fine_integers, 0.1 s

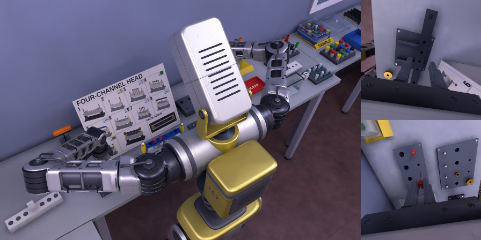R 493 -285 150, 1 0 -100, -100 -3 -1, 12. L 365 272 68, 0 0 -100, 100 3 0, 38. Base. Camera -383 428 1216, 54 -37 -76, -53 -84 3
49303,-28540,14987,-22513,21822,-33,1231,36491,27166,6775,-21877,-22543,25,3805,0,0,0

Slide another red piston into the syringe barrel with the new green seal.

47281,-24562,16323,-22542,21832,17,41,36499,27174,6767,-21877,-22544,26,3805,5,1,0
